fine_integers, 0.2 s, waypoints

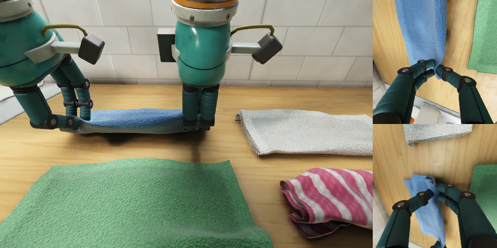R 428 -16 929, 33 0 -94, -94 0 -33, 2, tips 0 -10 144, 12 8 145, -12 10 145. L 421 183 932, 33 8 -94, -95 2 -33, 0, tips 0 11 146, 12 -6 147, -12 -6 148. Base. Head 0 33. Camera 197 0 1062, 84 0 -54, 0 -100 0
42818,-1635,92852,-20353,20429,-3426,205,0,-996,14378,1152,850,14526,-1152,989,14540,42138,18266,93169,-19945,20176,-2533,13,0,1096,14552,1152,-634,14718,-1152,-620,14793,0,0,0,-4,5759

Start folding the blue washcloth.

41501,-1561,91752,-20310,20382,-3490,0,0,-66,13957,1152,237,14300,-1152,301,14278,40723,18266,91855,-19920,20155,-2574,0,0,-309,13920,1152,556,14174,-1151,744,14172,-23,0,0,1,5760
